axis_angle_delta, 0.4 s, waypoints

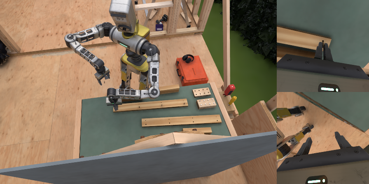R 343 -47 130, 0 0 -100, 99 -11 0, 78. L 461 167 82, 0 1 -100, 65 -76 0, 6. Base. Camera 829 715 1317, -40 -34 -85, -59 80 -4

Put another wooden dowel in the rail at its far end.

right position: 0.0 0.0 0.0
left position: 0.1 -0.1 -0.7; rotation: -0.45 -0.53 -0.72 0.1; gripper: 0.0
base: 0.0 0.0 0.0
